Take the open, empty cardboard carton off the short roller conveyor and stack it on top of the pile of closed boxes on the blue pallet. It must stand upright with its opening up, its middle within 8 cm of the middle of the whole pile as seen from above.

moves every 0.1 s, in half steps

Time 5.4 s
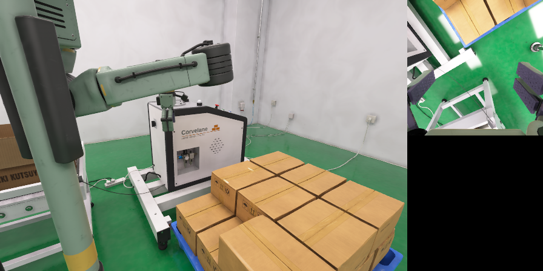C518 R465559456505600503499503400120e507497376

hold
R496500501502498500500
R490498501506494497500
R482496503511490494500
R473494506515486494500
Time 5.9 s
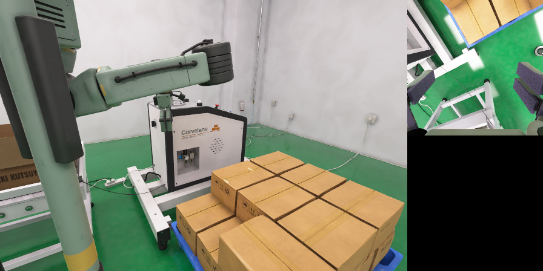C518 R462559457508599509505509400120e507496376

R465492507519480491500
R459492508523476491500
R455490511525476490500
R451490511525474488500
R449490510523472489500
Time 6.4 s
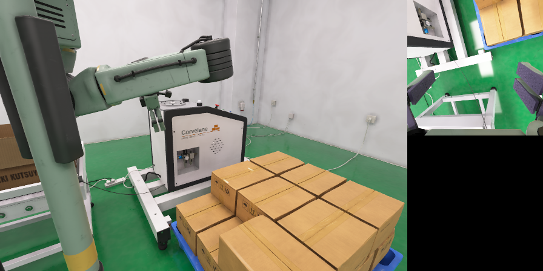C518 R450556459513594533530528409120e506494376

R451490509521472491500
R449490512521472491500
R447490512521472489500
R445492512521472489500
R443492513521470489500
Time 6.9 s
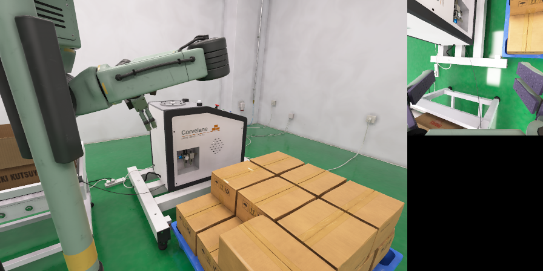C518 R435554462510584554556540427120e505493380

R441490513519470489500
R439490513516470487493
R435490514516470487500
R434490516516470487486
R434492516514470488500
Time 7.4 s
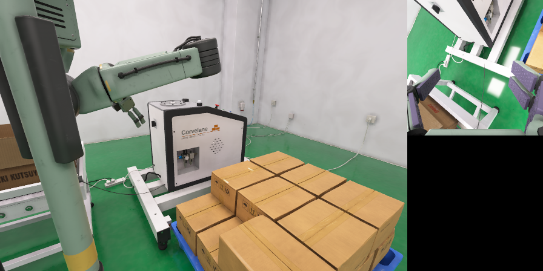C518 R418551466502573568578541453106e500492390

R430492517514468488488e474492542
R424492518514466488500e468488545
R424492518512468488484e465490548
R422492518510468486500e461492550
R418494516510468486485e455490551
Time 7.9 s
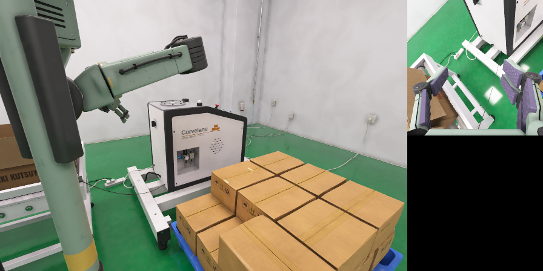C518 R396549471489566575593533485086e490490404

R412494517510468486500e451488552
R408494518510468486486e445490553
R403494517510466484500e443488551
R401494515508466485492e439498552
R399496515508468485500e437508552
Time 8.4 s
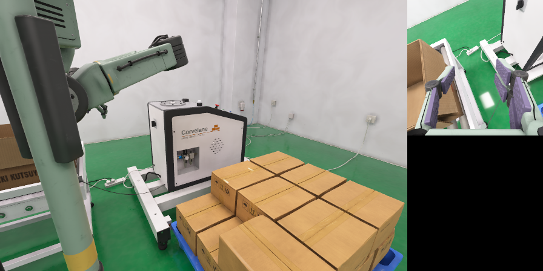C518 R370547476475562574597520517066e474487418

R395498514508468485500e430504549
R392498510508468485500e426496544
R392496508508468487500e423492538
R402498507506472487500e430500533
R414498505506476489500e442522531
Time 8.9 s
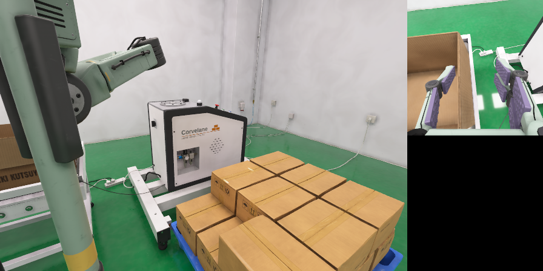C518 R341547478463561570589504544066e454487430

R432500502505482493500e455530525
R454500501503488495500e470518515
R472498500502492498500
R488498500
hold
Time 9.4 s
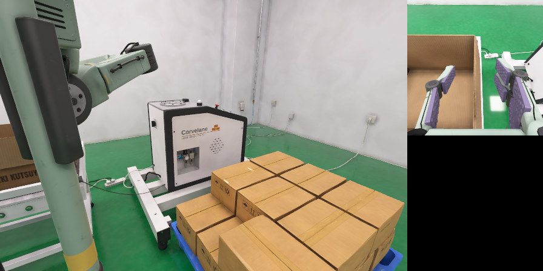C518 R332547478459561568586500552066e446491434

hold
R500502500500500500485
R499512504
R497526509500500500478
R492544515
R489556520500500500486
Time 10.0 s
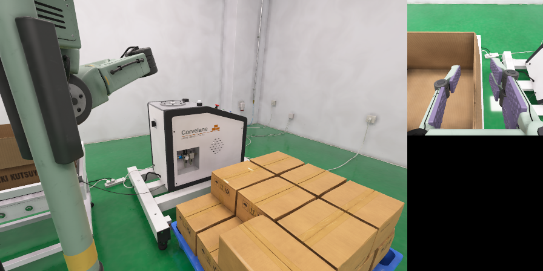C518 R331552480459561568586500552045e444495435

R487562522e482538513
R487560522
R489550520
R492536513500500500497
R496526511
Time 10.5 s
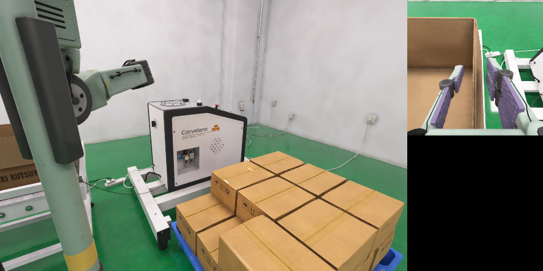C518 R328567486459561568586500552036e440505438

R497522507
R497512505
hold
R500500500
R500500498500500500464
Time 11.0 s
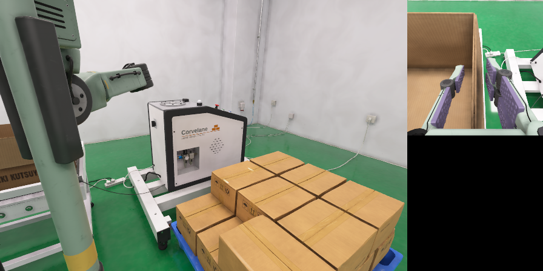C518 R327570487459561568586500552036e439507438

hold
R500500500
hold
hold
hold
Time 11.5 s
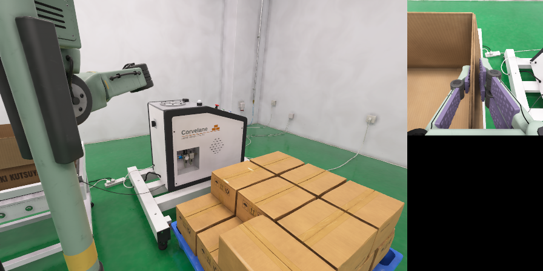C518 R327570487459561568586500552013e439507438

hold
hold
hold
hold
R500486500e500484498
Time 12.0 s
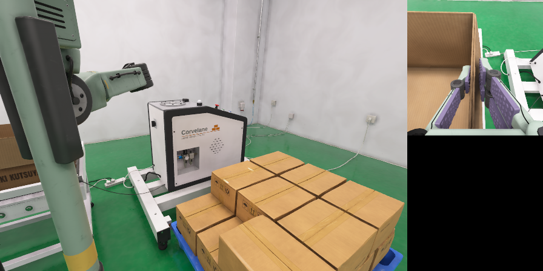C518 R327570487459561568585499552013e439507438

R500468500
R498446500500500502500
R500434498
R502428500
R500432500e509460491
